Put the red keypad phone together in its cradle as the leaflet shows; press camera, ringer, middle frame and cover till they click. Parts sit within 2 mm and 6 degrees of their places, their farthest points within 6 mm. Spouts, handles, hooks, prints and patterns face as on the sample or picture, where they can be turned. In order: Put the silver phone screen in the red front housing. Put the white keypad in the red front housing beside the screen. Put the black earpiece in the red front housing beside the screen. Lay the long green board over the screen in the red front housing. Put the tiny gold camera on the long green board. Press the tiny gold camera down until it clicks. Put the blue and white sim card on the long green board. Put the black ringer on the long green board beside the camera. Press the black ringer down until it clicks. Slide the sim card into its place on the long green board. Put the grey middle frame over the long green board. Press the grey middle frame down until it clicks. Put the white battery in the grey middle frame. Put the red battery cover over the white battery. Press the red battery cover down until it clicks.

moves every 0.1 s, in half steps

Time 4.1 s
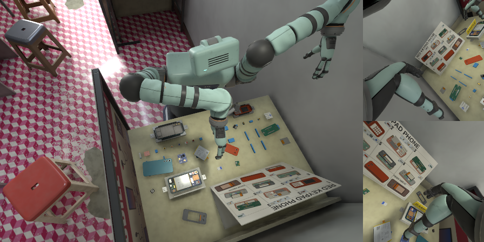C565 R546671305500600500511500401081t513490603i518589604m503590605e468623338 L634629373500600500488500599081t513510603i518411604m503411605e574611369

R499498502 L499498502
E493500
E474499
L499496504 E447498
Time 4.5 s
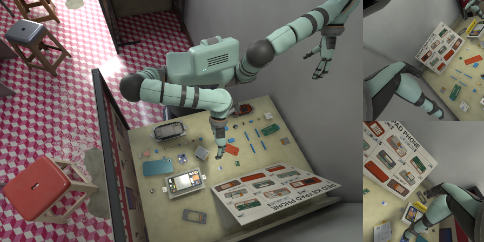C565 R546671305500600500511500401081t513490603i518589604m503590605e469623338 L634630373500600500488500599081t513510603i518411604m503411605e574611369

E417498
E389497
E366496
E349496
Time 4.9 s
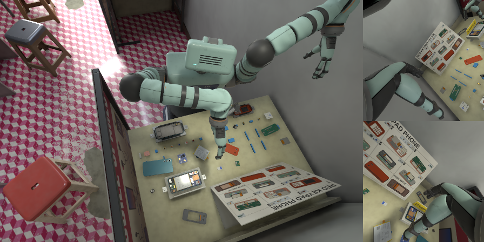C565 R546671305500600500511500401081t513490603i518589604m503590605e469623338 L634629373500600500488500599081t513510603i518411604m503411605e574611369

R498496502 E341496
E341496
E348496
E363496
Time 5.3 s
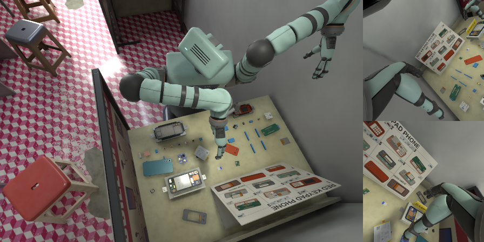C565 R546671305500600500511500401081t513490603i518589604m503590605e468623338 L634629373500600500488500599081t513510603i518411604m503411605e574611369

E386497
E414497
E446498
hold
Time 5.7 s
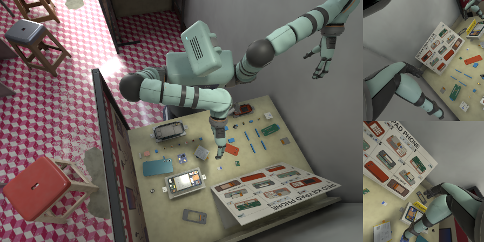C565 R546671305500600500511500401081t513490603i518589604m503590605e468623338 L634629373500600500488500599081t513510603i518411604m503411605e574611369

hold
hold
hold
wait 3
B495497498
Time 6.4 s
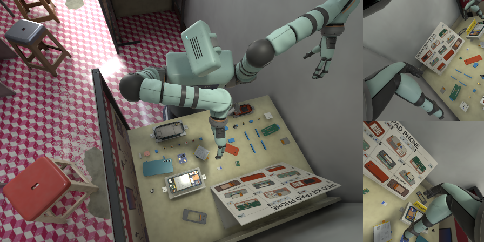C565 R546671305500600500511500401081t513490603i518589604m503590605e468623338 L634629373500600500488500599081t513510603i518411604m503411605e574611369

B483491493
B469484487
B459479483
B455477481
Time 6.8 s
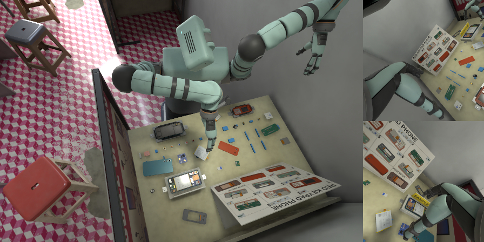C565 R535671316500600500507500400081t513490603i518589604m503590605e457622352 L625630380499600500492499600081t513510603i518411604m503411605e564611380

B458478481
B466482485
B478488491
B491494496
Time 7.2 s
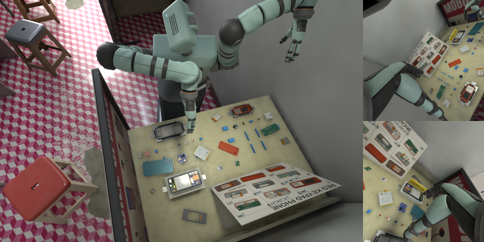C565 R519670331501600500503500400081t513490603i518589604m503590605e445623369 L612629392500600500496500600081t513510603i518411604m503411605e553612391

B496489494
B492475488
B486462483
B482455480
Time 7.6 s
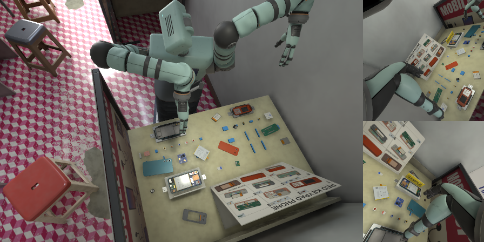C565 R512672331499600501500501400081t513490603i518589604m503590605e432623375 L607631389498600501499499600081t513510603i518411604m503411605e540611394

B482454479
B484460482
B489472487
B496488494
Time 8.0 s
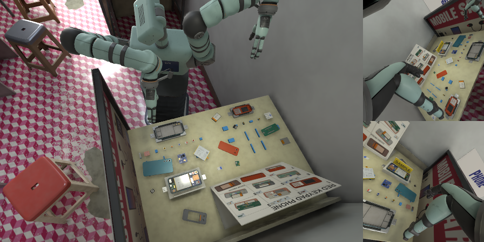C565 R480671342501600500494500400081t513490603i518589604m503590605e411623386 L578629394501600500505500600081t513510603i518411604m503411605e521611399

hold
hold
hold
hold
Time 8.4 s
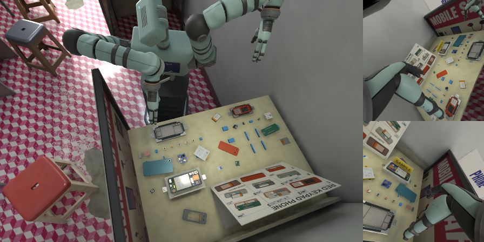C565 R483671340500600500494500400081t513490603i518589604m503590605e411623386 L581630392499600501505499600081t513510603i518411604m503411605e520611399

hold
hold
hold
hold
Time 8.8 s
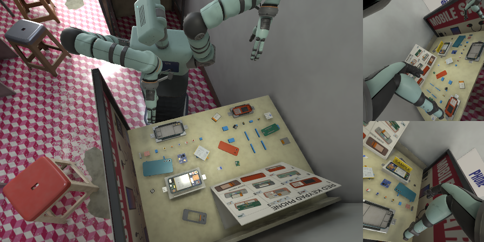C565 R481671341500600500494500400081t513490603i518589604m503590605e411623386 L579629393500600500505500600081t513510603i518411604m503411605e520611399

hold
E501500
E511499
E532496
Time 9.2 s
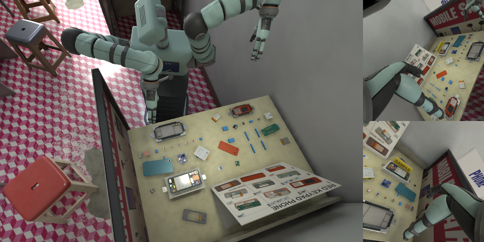C565 R481671341500600500494500400081t513490603i518589604m503590605e411623386 L580629393500600500505500600081t513510603i518411604m503411605e520611399

E559492
E588488
E615485
E637482
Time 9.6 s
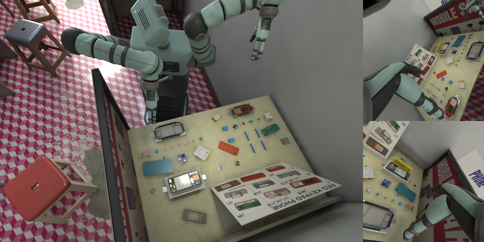C565 R481671341500600500494500400081t513490603i518589604m503590605e411623386 L580629393500600500505500600081t513510603i518411604m503411605e520611399

E653480
E662479
E664478
E659479
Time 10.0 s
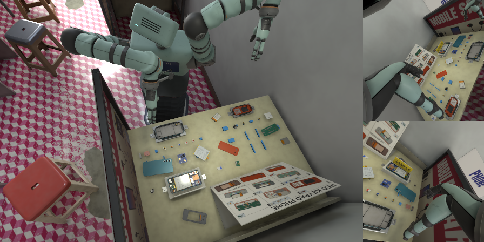C565 R481671341500600500494500400081t513490603i518589604m503590605e411623386 L580629393500600500505500600081t513510603i518411604m503411605e520611399

E648480
E629483
E605486
E577490
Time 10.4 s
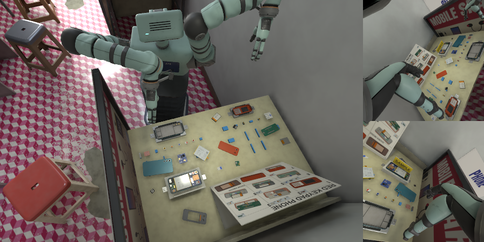C565 R481671341500600500494500400081t513490603i518589604m503590605e411623386 L580629393500600500505500600081t513510603i518411604m503411605e520611399

E546494
hold
hold
hold
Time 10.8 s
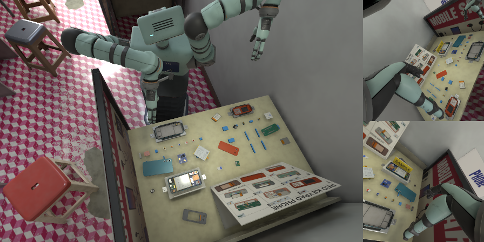C565 R481671341500600500494500400081t513490603i518589604m503590605e411623386 L580629393500600500505500600081t513510603i518411604m503411605e520611399

hold
hold
hold
R496476488496502492500 L505498498507500494500t500498501i500502501m500502500
R489452472492506482500 L513496494514498486500t500493501i500507501m500508500
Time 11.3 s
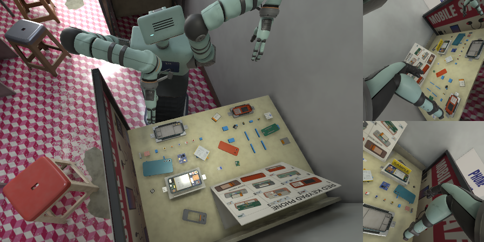C565 R481667339504600498492499400081t513490603i518589604m503590605e410623387 L581629393503600504505496600081t513509604i518412605m503412605e520612398

R480432461488508474500 L517496489520498480500t500489501i500511501m500512500
R475420452485508471500 L520496486526500476500t500488500i500512500m500512500
R468414450484508468500 L525494486529500474500t500489500i500510500m500511500
R462412452484508468500 L525492484529500474500t500492500i500504500m500503500
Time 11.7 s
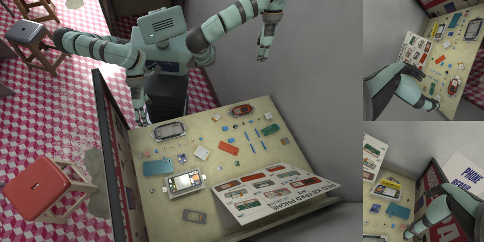C565 R476650327526596487485491402081t513490603i518589604m503590605e402624388 L587629390521595524502475597056t513495604i518426605m504426605e522617388

R457414454484508468500 L525492486528500476500t500497500m500501500
R451416454484510468500 L526492486528500476500t500495500i500502500m500502500
R445420454481510470500 L527490484529500474500t500485499i500509500m500506500
R440426454481508470500 L526490482528502476500t500498500i500501500m500501500
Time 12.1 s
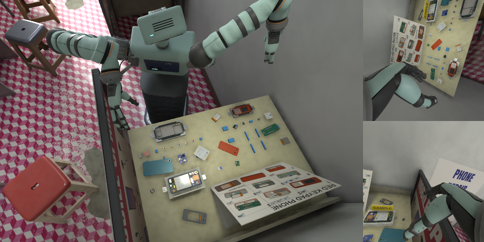C565 R465632316546584473475483405081t513490603i518589604m503590605e394627390 L593627386537582544495455589043t513486604i518431606m504429605e526625377

R436430455483508470500 L524490481528502476500t500504500i500499500m500501500
R431434457483508470500 L524488481528502476500
R425442455483510472500 L527486480530504477500
R419450453483510472500 L527486480530504477500
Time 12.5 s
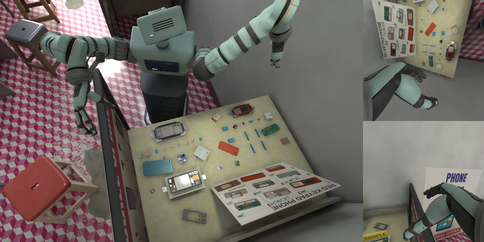C565 R452620306560570462466479408081t513490603i518589604m503590605e388632391 L598624382550565557489439579050t513492604i518429606m504429605e530633369

R417460452483510472500 L527486478529504479500
R414472451483510472500 L525486477529504479500
R412488448484510475500 L526486476532504478500
R414504445486508475500 L527484474532504478500
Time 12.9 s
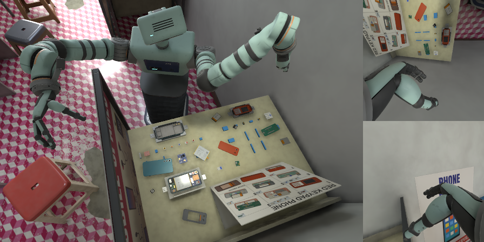C565 R430613293570549449454476414081t513490603i518589604m503590605e382639390 L605620376562537569478423561051t513492604i518429606m504429605e535642363

R419522442489508477500 L528484472531504480500
R425538442491508479500 L528484470529506479500
R435554446492508480500 L529484468529506479500
R444566449496506482500 L528486465531506480500
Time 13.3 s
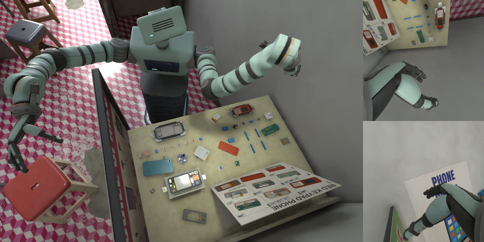C565 R414623279574535442446479418081t513490603i518589604m503590605e377649387 L611616369568510573467416543051t513492604i518429606m504429605e541650358

R453576453500506483500 L528486465531506480500
R460584458502504484500 L528486464531506480500
R466590464502504484500 L530486460531508480500
R471594468504504484500 L530488460531508480500
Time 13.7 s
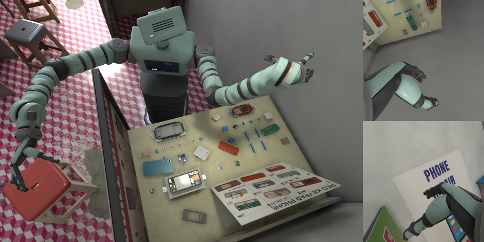C565 R405643270576526440441488420081t513490603i518589604m503590605e375660384 L618613359571482568456414524051t513492604i518429606m504429605e547658355

R476596474506504485500 L529490457531508480500
R476598478506504485500e499548485 L529490455530508481500
R478600483508502484500e500550487 L530492454530510481500
R481600489508502484500 L531492452531510480500
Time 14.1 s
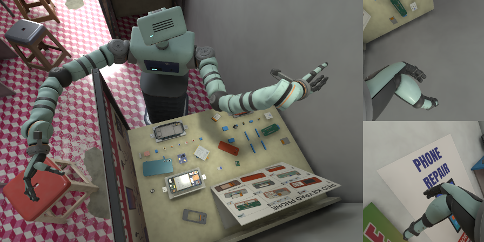C565 R400662265577520440439498421081t513490603i518589604m503590605e374671382 L623610350571460558446417508051t513492604i518429606m504429605e552665354

R481602495508504484500 L531494450531510480500
R481602499509506482500 L530496449530512481500
R484602503509506482500 L530498449530512481500
R483600506511504483500 L532500448530514481500
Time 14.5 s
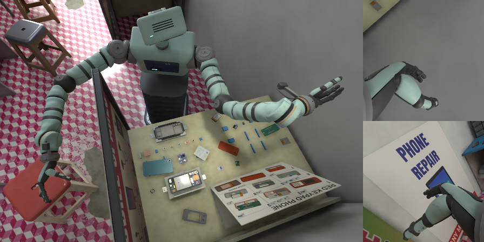C565 R395689263578513438437513424081t513490603i518589604m503590605e372683382 L631609335566435538432427493051t513492604i518429606m504429605e558671354

R481602510511506483500 L533504446530514481500
R484602515511506483500 L531506445530514481500
R482600519511508483500 L533506446530516481500
R483600523511508481500 L533508446530518481500
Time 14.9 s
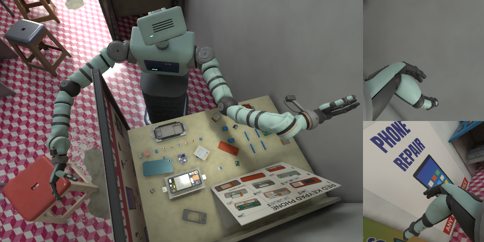C565 R391712266576508435436528429081t513490603i518589604m503590605e371695385 L638610321558420514421440485051t513492604i518429606m504429605e565677355

R481598527511508481500 L533510446528518483500
R482596532511508481500 L532510448528518483500
R480596535511510481500 L531512450528520483500
R482596538511512481500 L531516450528522483500
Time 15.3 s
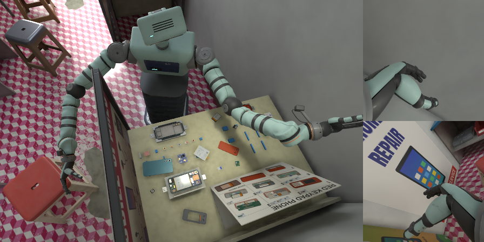C565 R386735272572502430437544436081t513490603i518589604m503590605e371708390 L645613308547413489412454486051t513492604i518429606m504429605e571681357

R482592542512512479500 L530516454526522482500
R481592544512512479500 L529516457525522484500
R480590548511512481500 L528516459525524484500
R481588553511512481500 L525514462523526483500
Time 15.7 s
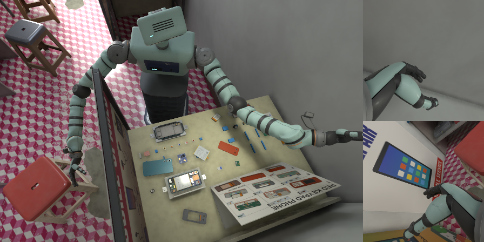C565 R382753281566499425439558446081t513490603i518589604m503590605e372720398 L650617298534411468406467493051t513492604i518429606m504429605e578684360

R482586555512512479500 L521514467523526485500
R481586557512514479500 L517514470523528485500
R480584561514516480500 L513512475522528487500
R479580563512516479500 L512514479522528487500
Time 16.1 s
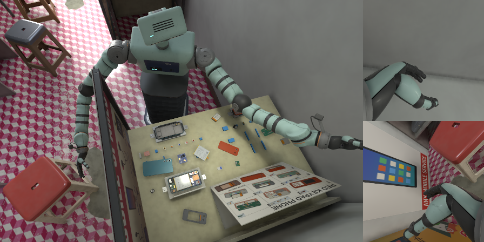C565 R376775294556496417445573460081t513490603i518589604m503590605e373730407 L654622288513417446403478510051t513492604i518429606m504429605e585686364

R480578565511516481500 L507512481522528487500
R481578570511516481500 L502512484522528487500
R482576572512516479500 L498512489524528487500
R483574575512518479500 L494514493524528487500e515500512
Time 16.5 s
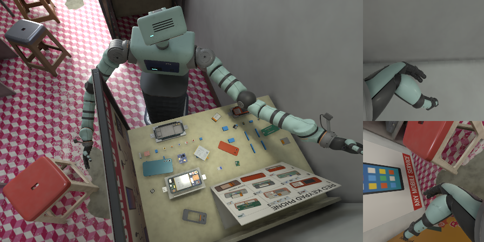C565 R371793310544496410454585473081t513490603i518589604m503590605e376739417 L654626283492427432405485528051t513492604i518429606m504429605e591685369

R484570577512518479500 L489514496523528489500
R483568579512518479500 L486516497526528488500
R483566581512520479500 L485520499528526489500
R484562584510522478500 L483524500527524491500
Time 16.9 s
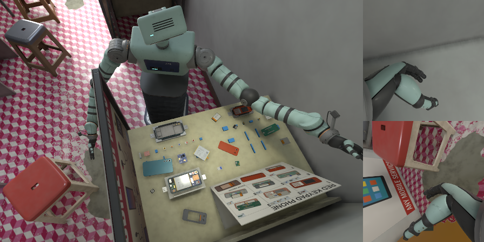C565 R367809327530498405466593488081t513490603i518589604m503590605e380744428 L651632282472443423411485543051t513492604i518429606m504429605e595685373

R486560584510522478500 L482526502529522491500
R487558587510520478500 L480530503531522490500
R488554589510522478500 L481534506531520490500
R490552590510524478500 L482536508531518490500
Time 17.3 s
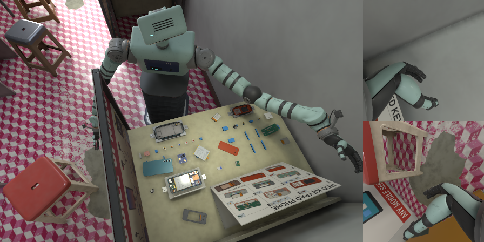C565 R364822346513502401481598500081t513490603i518589604m503590605e384748439 L647640282457464418418479553051t513492604i518429606m504429605e599685377

R491550593510524478500 L482542508533516491500
R492548595508524477500 L483544511535514492500
R492546595508526477500 L486546514537510492500
R494542596508526477500 L488550515537508492500
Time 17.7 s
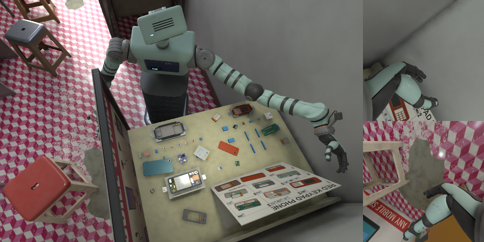C565 R362834367495509400499600509081t513490603i518589604m503590605e389751449 L643652283448489415421469553051t513492604i518429606m504429605e603685380

R496538597506526477500 L492552516537508492500
R497536595505528476500 L493552519537506492500
R499532594505530476500e516500538 L496554522537504492500
R501528594504528478500 L497554525537502492500
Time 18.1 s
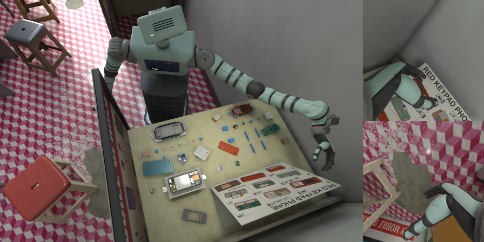C565 R361842389476515404519598510081t513490603i518589604m503590605e393751459 L642666287445516418421459546051t513492604i518429606m504429605e605685383

R503524591504528478500 L501554526535500492500
R502520582503528480500 L503550527533498491500
R501512549500518487500 L500530517521498495500
L499506508507500498500
